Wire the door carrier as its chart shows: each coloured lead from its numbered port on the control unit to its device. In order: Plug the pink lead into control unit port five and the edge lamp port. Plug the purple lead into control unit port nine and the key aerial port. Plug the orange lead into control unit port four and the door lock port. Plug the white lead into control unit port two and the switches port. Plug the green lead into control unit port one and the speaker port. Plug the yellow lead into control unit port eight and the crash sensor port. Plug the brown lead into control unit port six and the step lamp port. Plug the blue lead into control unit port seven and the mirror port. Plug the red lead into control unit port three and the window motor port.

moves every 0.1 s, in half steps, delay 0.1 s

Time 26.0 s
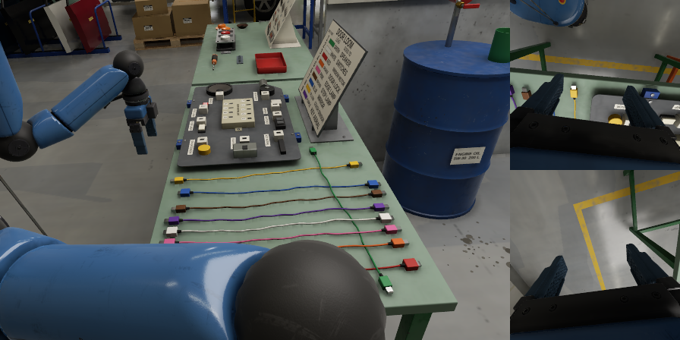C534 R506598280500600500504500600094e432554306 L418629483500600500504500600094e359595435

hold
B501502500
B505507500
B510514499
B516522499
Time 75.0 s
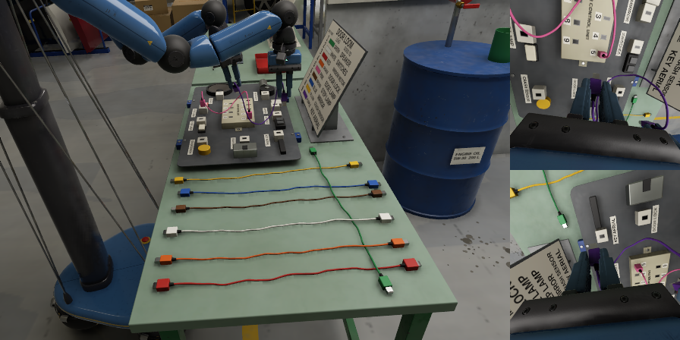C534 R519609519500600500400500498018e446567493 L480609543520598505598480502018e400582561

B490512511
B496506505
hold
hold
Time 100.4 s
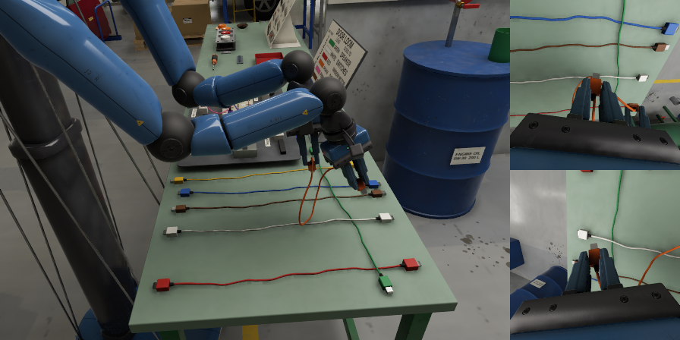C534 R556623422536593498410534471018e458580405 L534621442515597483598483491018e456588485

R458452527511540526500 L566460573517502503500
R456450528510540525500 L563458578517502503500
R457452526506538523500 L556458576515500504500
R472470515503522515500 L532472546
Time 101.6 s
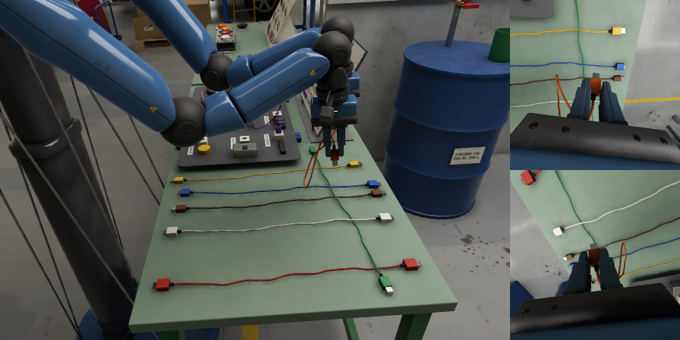C534 R544609430510599499401510513018e464575410 L553610464511599499599489487018e475578486

L499498498 B497503501
B491508504
B486514506
B481518508
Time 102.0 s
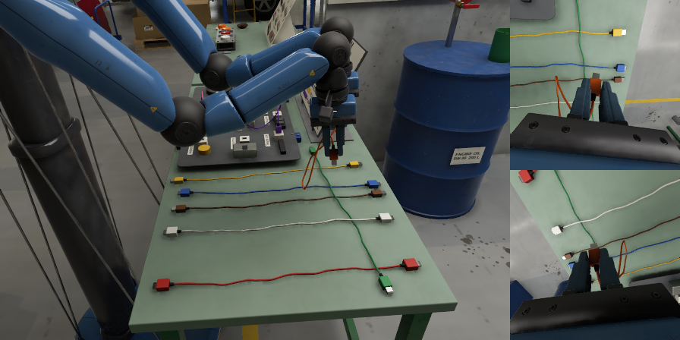C534 R543610431510599499401510512018e463575412 L552610466510599499599490488018e473578488

B476522510
B472526512
B469530513
B467532514
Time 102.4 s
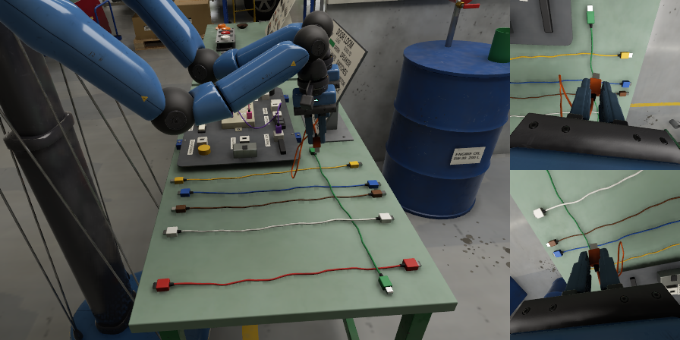C534 R534609448510599499401510509018e455575425 L542610482511599499599489491018e463578501

B464534515
B462536516
R498498501 B462536517
B462536517
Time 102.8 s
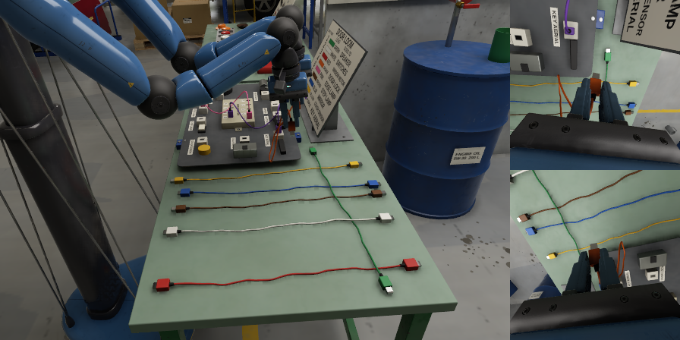C534 R520609471510599500401510505018e442575444 L527610506511599500599489496018e447578521

B462536516
B463535515
B466532515
B469530514
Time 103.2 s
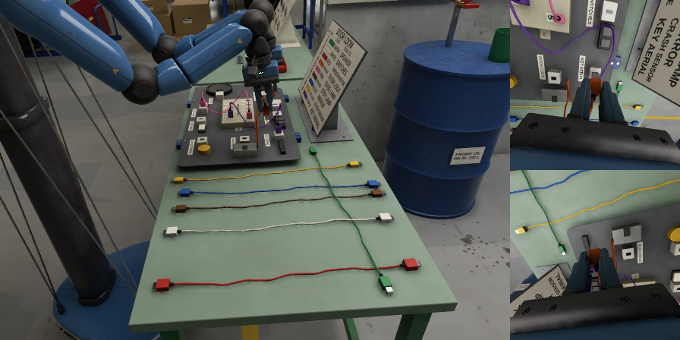C534 R504609495511599500401511500018e428575465 L509609531511599500599489501018e428578542

B472527512
B476523510
B480518509
B485514506
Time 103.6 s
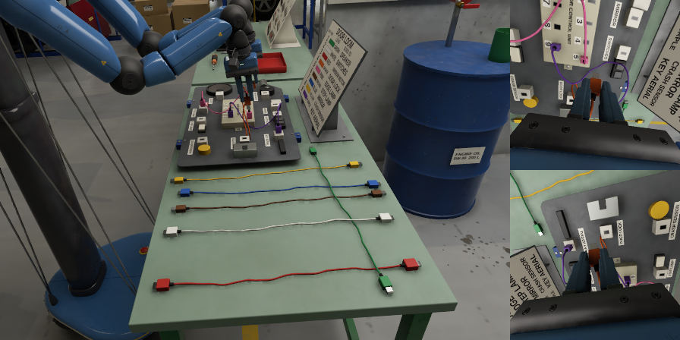C534 R491609513511599500401511496018e416575480 L494609549511599500599489504018e413578556

B491509504
B496504502
hold
hold
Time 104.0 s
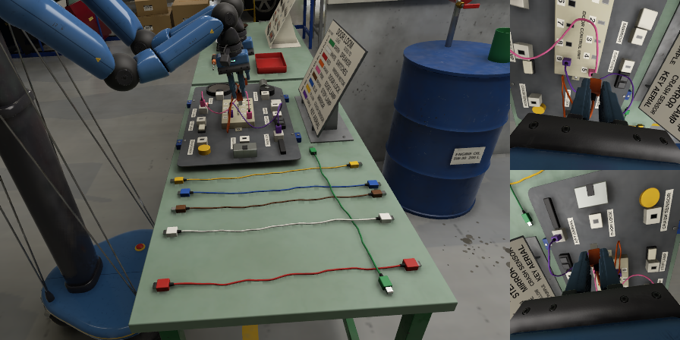C534 R486609519511599500401511495018e412575485 L489609555511599500599489506018e408578562

hold
hold
hold
hold
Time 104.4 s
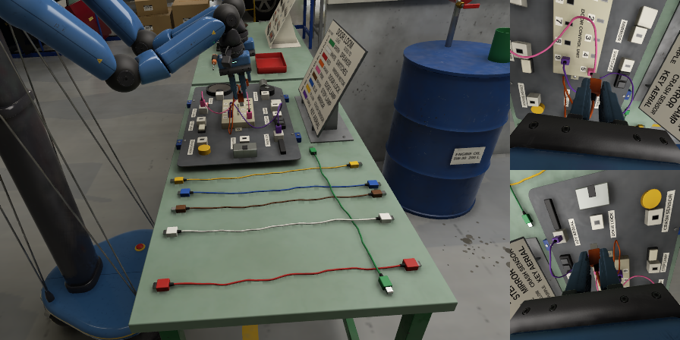C534 R487609519510599501401510495018e412575485 L490610554511599501599489506018e408578561

hold
hold
hold
R501522487517496507500 L499522508482504506500
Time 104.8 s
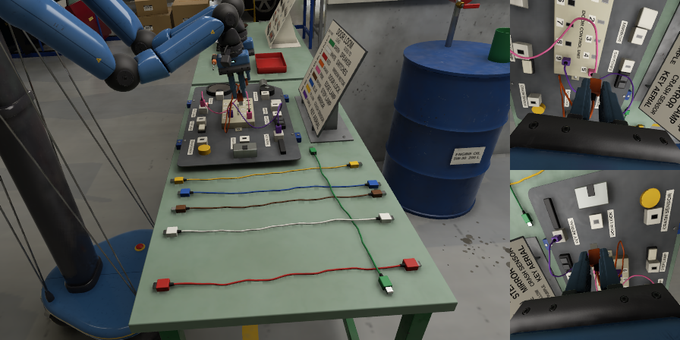C534 R486609519510599501401511495018e412575485 L489610555511599501599489506018e408578561

R498542477535494515500 L493542517464508511500
R499544474542496514500 L492542520456508511500
R500536476544498513500 L494532519457504508500
R501526474544500510500 L495524521455502505500
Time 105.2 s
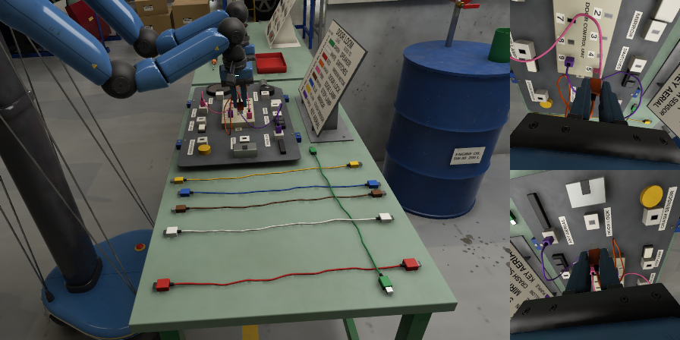C534 R486616515502598521400504493018e411578477 L488617557504598479600497503018e408578568

R500520476543502506500 L494518519455500502500
R501520480538504502500 L496520515463498499500
R502526486528504502500 L498526511473496500500
R505538497516502501500 L503540500484498499500
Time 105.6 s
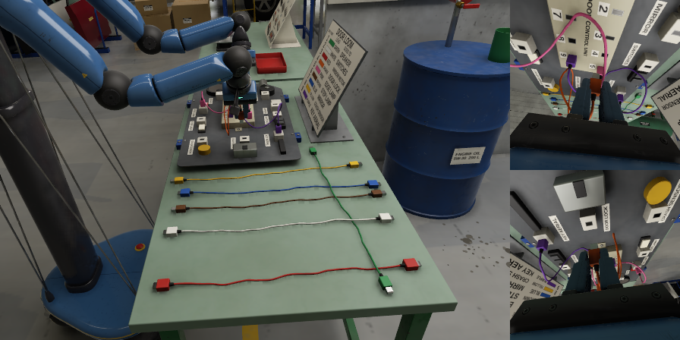C534 R487622510497586551400500495018e410581467 L487622561502586449600500503018e408577577

R506552505 L509550491
R507546507 L512546489
R503532505 L513532494
R501520502 L512520496
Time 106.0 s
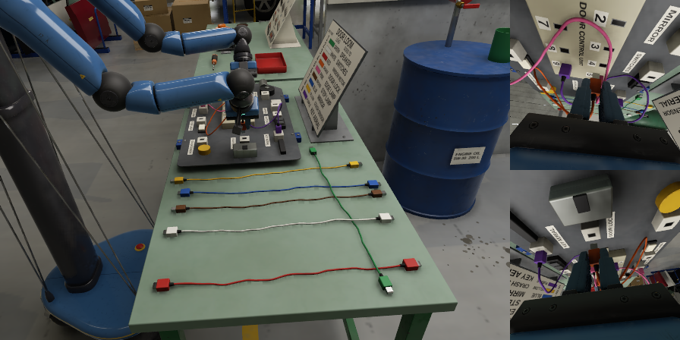C534 R488632510497582557400500495018e411580466 L489632560502582443600500504018e410575578

R498512501 L512512499
R498504501 L507504500
hold
R500500500 L500500500
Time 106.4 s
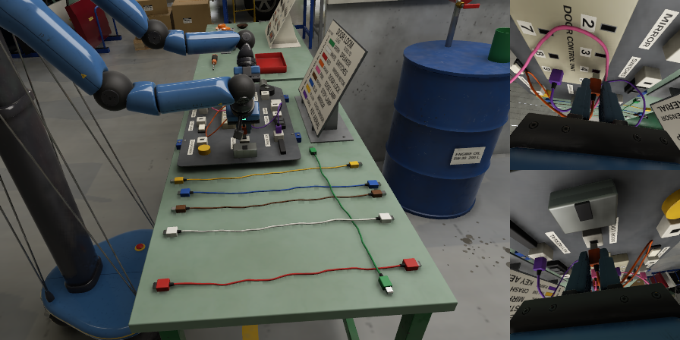C534 R488635511497582557400500496018e411580466 L491635560502582443600500504018e413574578

hold
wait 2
R497500500502500499500 L499500498498498501500
R497502500 L499502498
R498506501 L498506501
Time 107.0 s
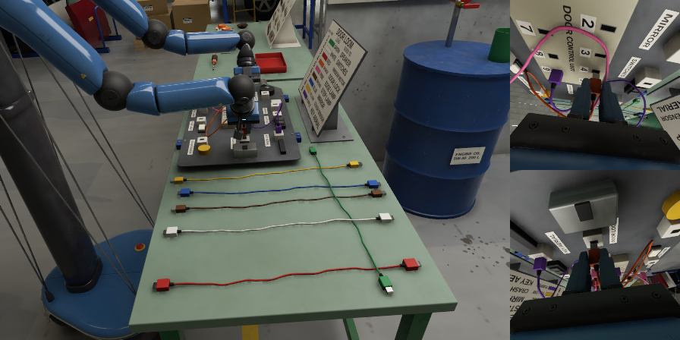C534 R488635511498582557400500496018e410580466 L491635560502582443600500505018e413574578

R500508500 L498508501
R500508500 L500510500
R500508500 L500510500
R499508498
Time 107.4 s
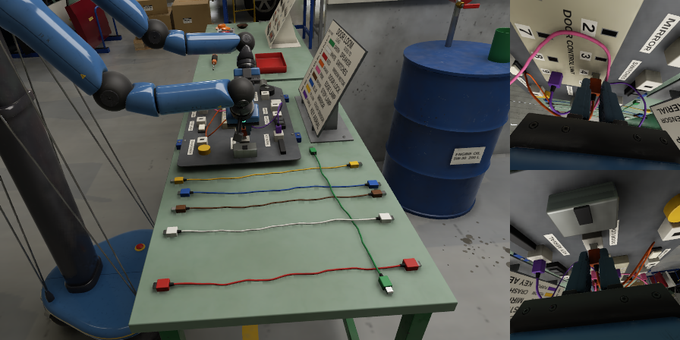C534 R488636511498582558400500495018e410580466 L491637560502582442600500505018e413573578

hold
hold
R500512500 L500514500
R500520500 L500520500
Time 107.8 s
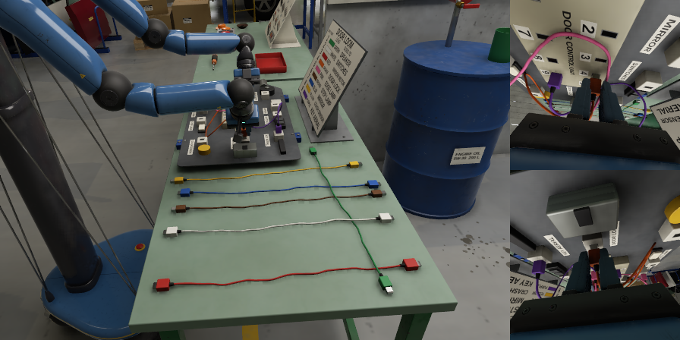C534 R488637511498581558400501496018e410580466 L491637560503581442600500505018e413573579

R500522500 L500522500
R499526498 L500528497
R499526498 L500528497
R500520500 L502518499
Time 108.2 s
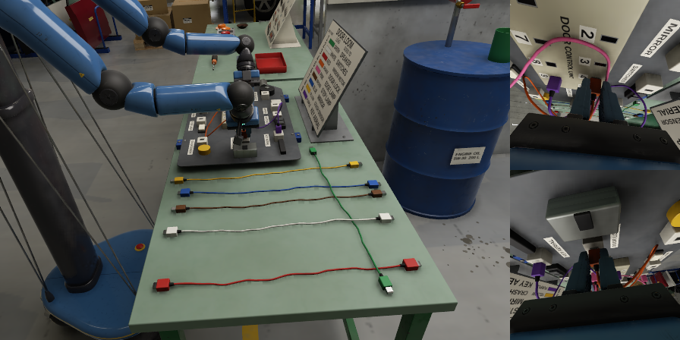C534 R488639511499581559400502496018e411579466 L491639560503581442600499505018e414572579

R500506500 L502508499
R500496500 L502498499
R499494498 L502496499
R499494498
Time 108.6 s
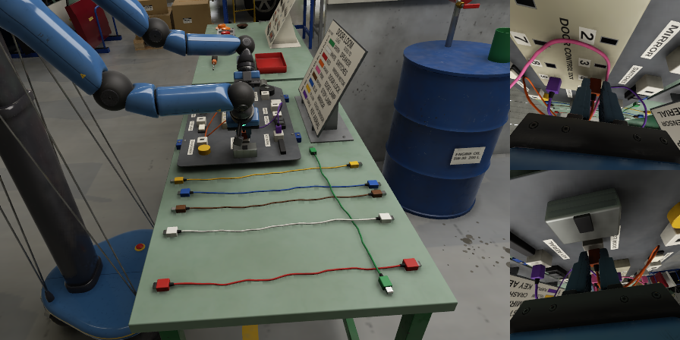C534 R488639511498582558400500496018e411580466 L491639560502581442600501505018e413573579

hold
hold
R497498500 L500496500
hold
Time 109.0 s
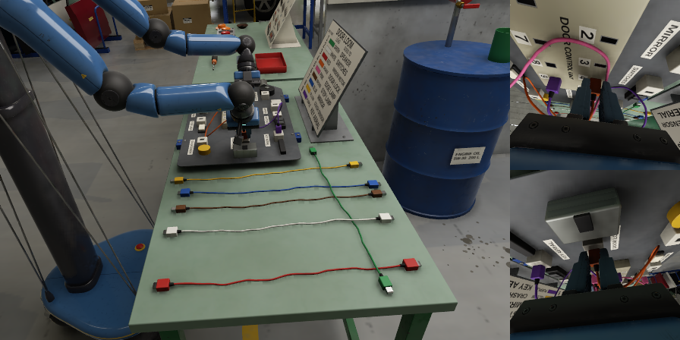C534 R488639511498582557400500496018e411580466 L491639560502582443600501505018e413573578

hold
hold
R497498500500500500500
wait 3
R497498500500500500514 L500496500500500500514
hold
hold
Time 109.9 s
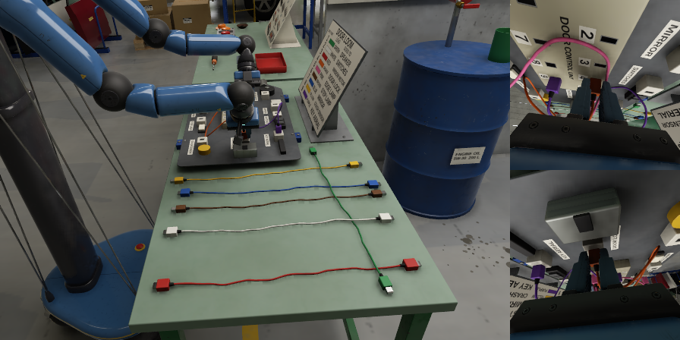C534 R488639511498582557400501496018e410580466 L491639560502582443600501504018e413573578

hold
L497498500
hold
R500494497 L498496501
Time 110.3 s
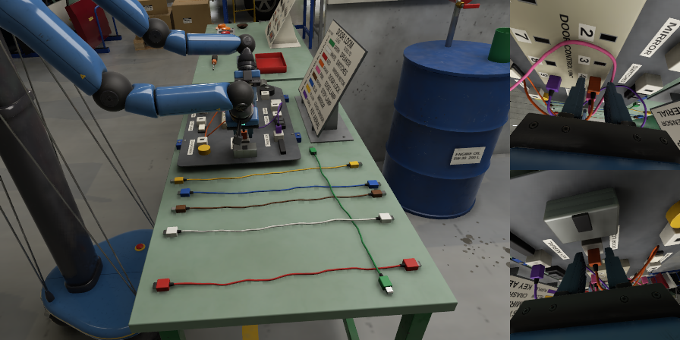C534 R487639511498582557400501496032e410580466 L491638560502582443600501505032e414573578

R502472489498500501500 L500476510503500500500
R503454483494498502500 L500458517507502500500
R500452490485496503500 L500454510517504500500
R497458500475494503500 L498460497526506501500
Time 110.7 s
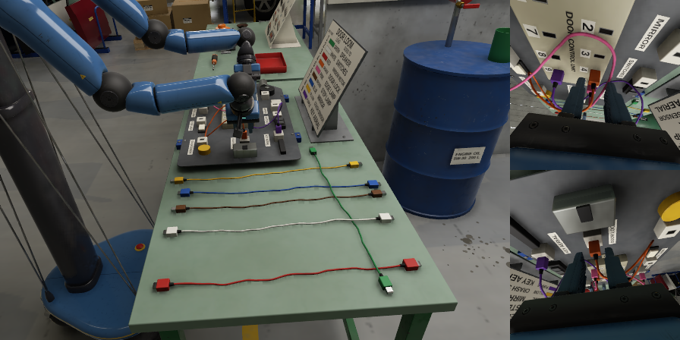C534 R488632509497584554400500495032e410580466 L491632562502584446600500504032e412574579

R496462512467494502500 L501462484533506501500
R498462521461496501500 L504462478539504499500
R501456526458498500500 L504456475543500494500
R500448527456500497500 L503450473543496492500
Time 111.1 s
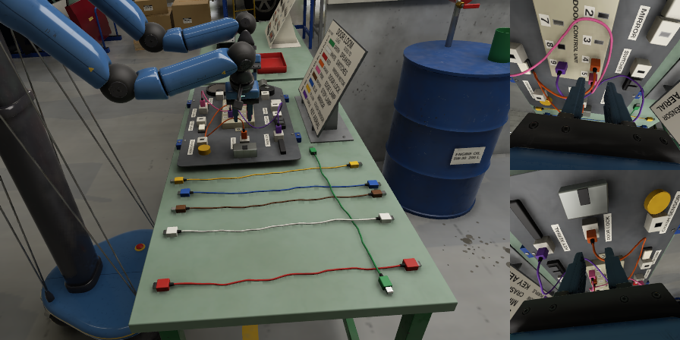C534 R488623512495595530400497492032e413577472 L492623559501596471600499500032e412575572

R498438528457504494500 L502440472541492488500
R497438527463508492500 L499440474535490487500
R497462517478504493500 L497464485521494492500
L499490496
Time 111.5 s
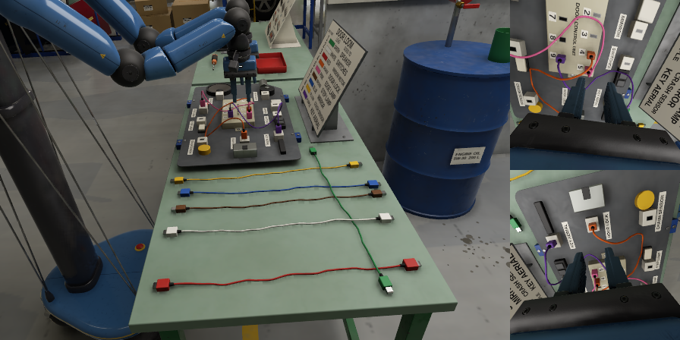C534 R487611518500600502400500496032e417572484 L492611553510599499599490505032e410576562

R502500499500500500500
R502502499
hold
hold
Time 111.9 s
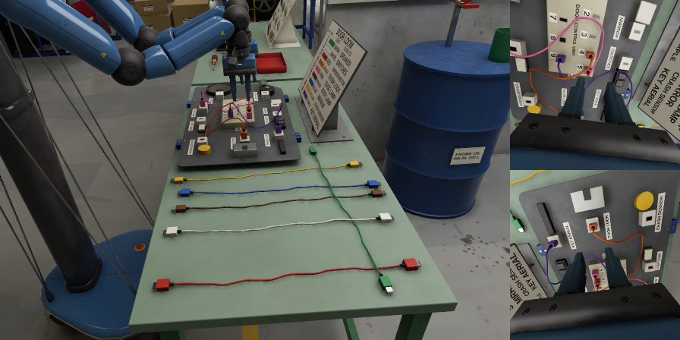C534 R487611517500600500400500496032e416571485 L492611553510599500599490505032e410576561

R498500501
hold
hold
hold
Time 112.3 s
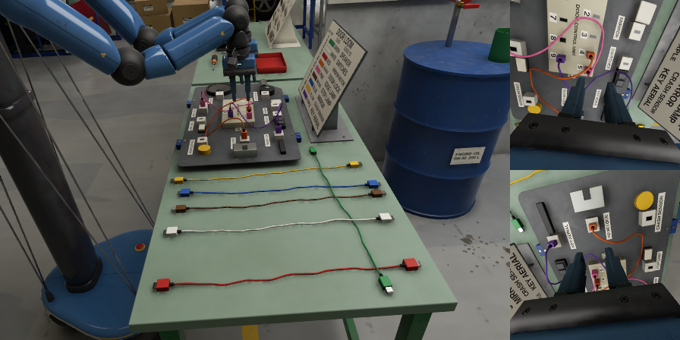C534 R487611518500600501400500496032e416571485 L492611553510599500599490505032e410576561

hold
B502498499
B506495498
B510491498
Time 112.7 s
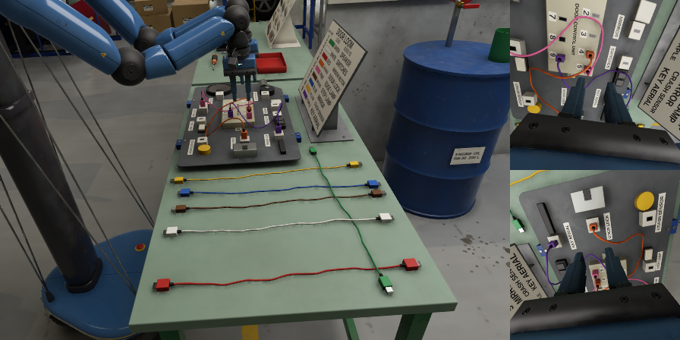C534 R488611517500600500400500496032e417571484 L493611553510599500599490505032e411576561

B514488497
B517485496
B520483495
B523480494
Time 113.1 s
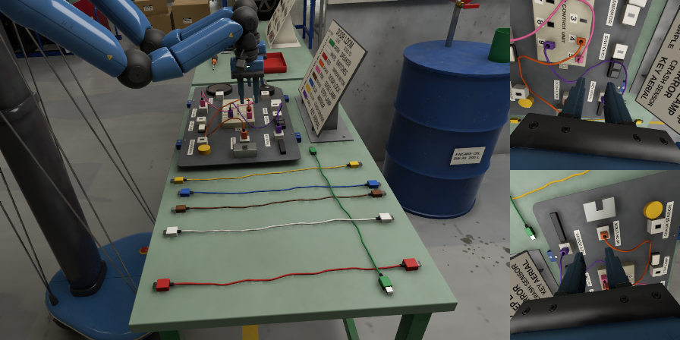C534 R496611509500600500400500497032e425571477 L502611544510599500599490503032e420576553

B526478494
B527476493
B529475493
B530474492
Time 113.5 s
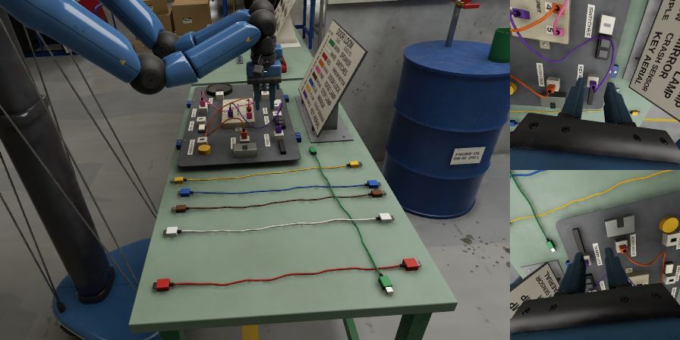C534 R507611497500600500400500499032e434571468 L513611533510599500599490502032e430576544

B531473492
B531473492
B531474493
B530474493
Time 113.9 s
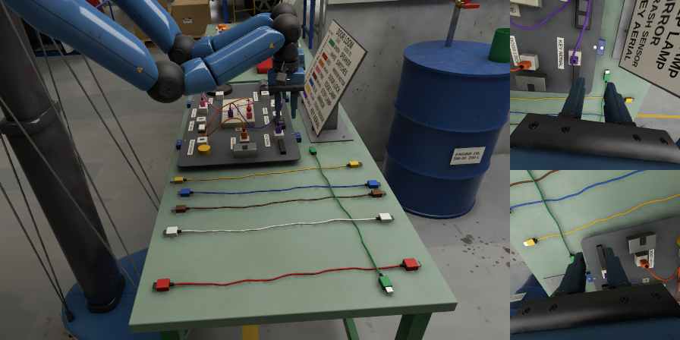C534 R523611480500600501400500502032e450571451 L530611515510599500599490499032e448576528

L498498501 B529475493
B527477493
B525478493
B522480494
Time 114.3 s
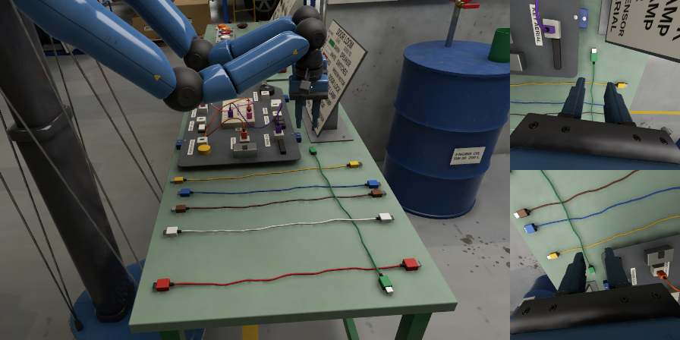C534 R534611467500600501400500504032e459571442 L541611502510599499599490497032e459576518

B519483495
B516487496
B512490497
B509492498
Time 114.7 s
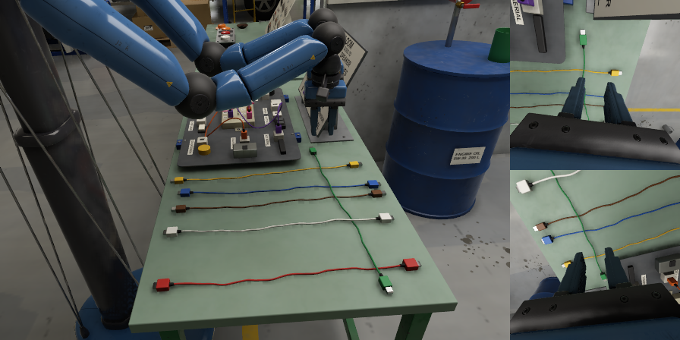C534 R542611457500600501400500505032e468571431 L550611492510599499599490495032e469576508

B505495499
hold
hold
R497498502
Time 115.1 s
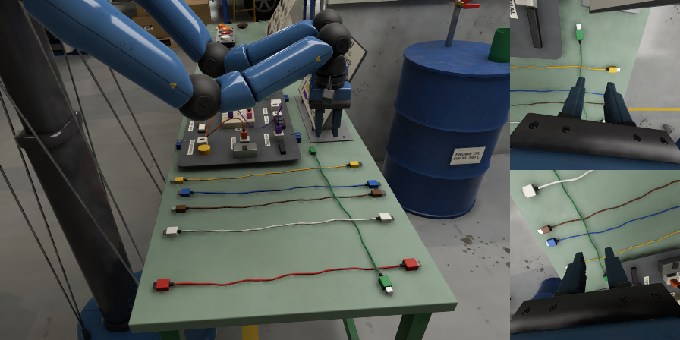C534 R543611456500600501400500506032e469571430 L551611491510599499599490495032e470576506

hold
hold
hold
hold
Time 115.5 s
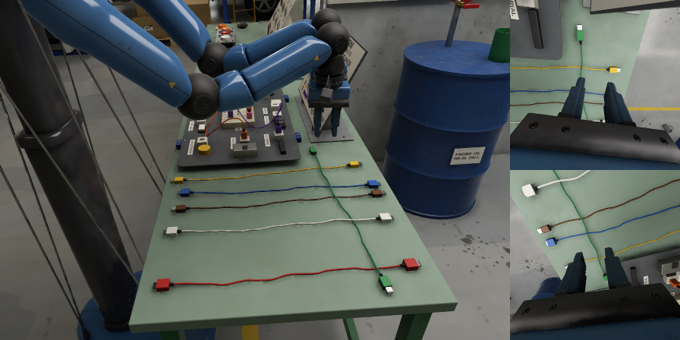C534 R543611456500600500400500506032e469571430 L551611491510599499599490495032e470576506

hold
hold
R518514473500496493505 L479516456493486507505
R535528446501492487500 L458534412487470516500
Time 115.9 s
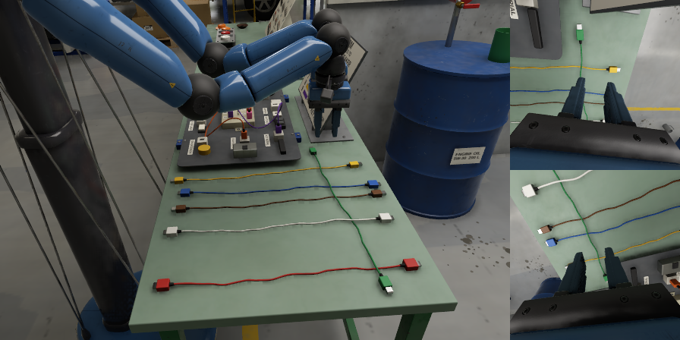C534 R543611455501600501400501505032e469571430 L551611490510600498599490497032e470576506

R539534431501490484500 L447540398488464521500
R538532426500488483500 L444538400491464521500
R534530427497488482500 L437538405492464523500
R532528428496490483500 L431536409495464523500
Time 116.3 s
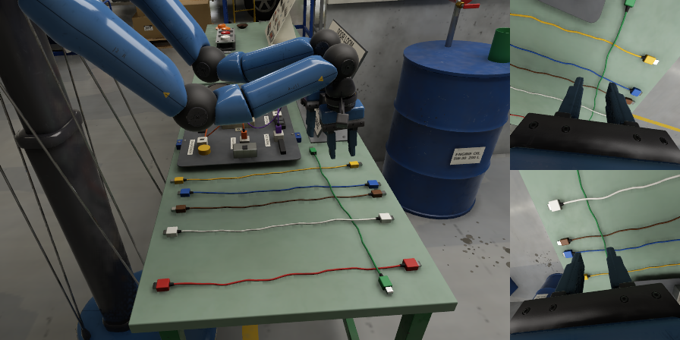C534 R552619440513599501401513497037e468574423 L539620467495599491597507524037e468577500

R530528428494490482500 L425532416497464524500
R528526426494490482500 L423532420499462526500
R524526424493490483500 L418532423502462528500
R522524423490490483500 L415530425505464528500
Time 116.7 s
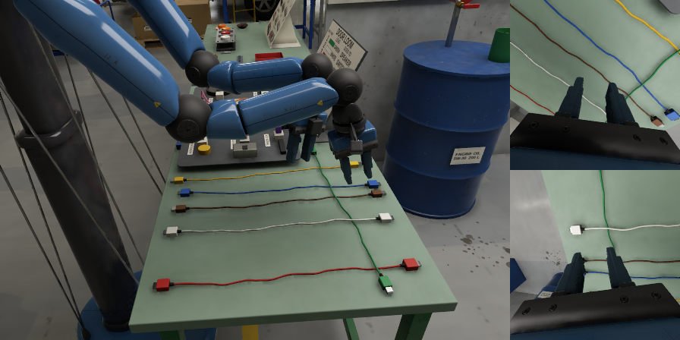C534 R559625424525597499404525488037e465577416 L522628449480597486583524550037e464578494

R518524421488488484500 L413528429508464529500
R515522421490490485500 L410526436511464529500
R510520421488490486500 L411522443514464527500
R507518424485490486500 L411520450517466527500
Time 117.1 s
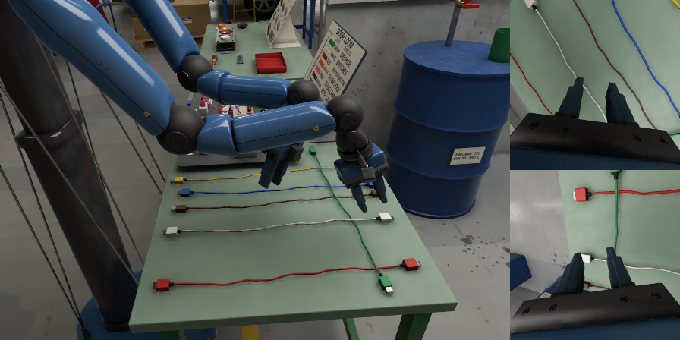C534 R563631406537593494409535478037e462580410 L503634433463592486559535573037e459579488

R506516425485490486500 L409520454520466528500
R501518426486490488500 L408520457521468527500
R498516425485492489500 L407518463523470525500
R497514426484492487500 L409516469527470525500
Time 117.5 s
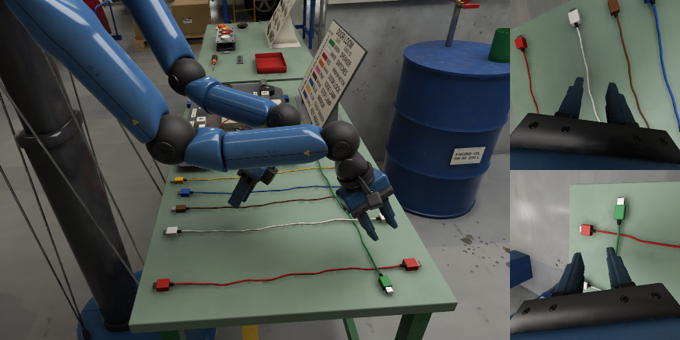C534 R564635389546588488415540467037e458582405 L482639423448585489531531590037e454579483

R495514430482492488500 L410514473529470524500
R492512430483492490500 L411512478531472522500
R487510430483492493500 L411512482532474521500
R488508438483494493500 L419508486531476520500
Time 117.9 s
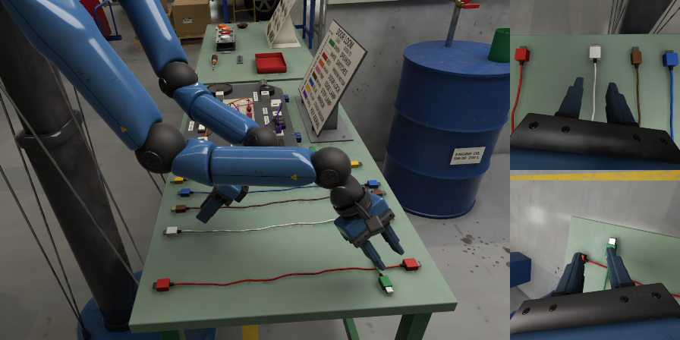C534 R563638373554582480420542456037e453585401 L462642418436577495506512599037e449580480

R493504463488496494500 L451504493518484512500
R497502490 L484502499
L500500500501500502500
R501500502
